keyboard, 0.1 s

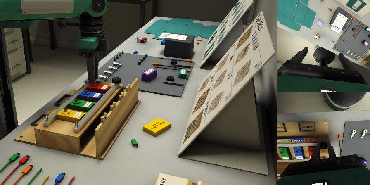R -124 354 861, 0 100 0, 14 0 99, 25. L 35 112 1409, 0 100 0, 0 0 -100, 110. Base. Camera 431, 1 43 90, 100 -3 0

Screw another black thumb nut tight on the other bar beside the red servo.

R> e12 x5
